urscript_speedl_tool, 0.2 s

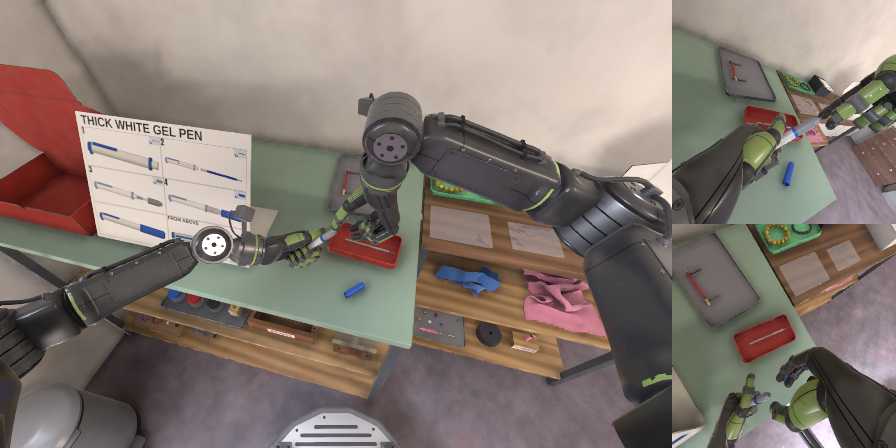R 20 391 329, -63 77 -3, 76 63 19, 28, tips 15 25 124, 24 68 125, 6 69 125, -10 41 66, -21 39 59. L -17 489 307, 80 40 -44, -38 -22 -90, 0, tips 54 -100 78, 23 -46 56, 5 -44 52, -12 -42 47, -29 -42 44. Base. Head 0 49. Camera 570, 0 76 66, 100 0 0

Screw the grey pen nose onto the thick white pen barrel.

speedl(in_tool([-0.009, 0.014, 0.006, -0.13, -0.26, -0.64]), a=5) # right
rq_move(181) # right
set_thumb([0.000, 0.000, 0.000]) # right
set_index([0.000, 0.000, 0.000]) # right
set_middle([0.000, 0.000, 0.000]) # right
set_ring([0.000, 0.000, 0.000]) # right
set_little([0.000, 0.000, 0.000]) # right
speedl(in_tool([-0.025, 0.007, -0.035, 0.37, -0.53, -0.14]), a=5) # left
rq_move(255) # left
set_thumb([0.000, 0.000, 0.000]) # left
set_index([0.000, 0.000, 0.000]) # left
set_middle([0.000, 0.000, 0.000]) # left
set_ring([0.000, 0.000, 0.000]) # left
set_little([0.000, 0.000, 0.000]) # left
set_base([0.000, 0.000, 0.00])
set_head([0.00, 0.00])
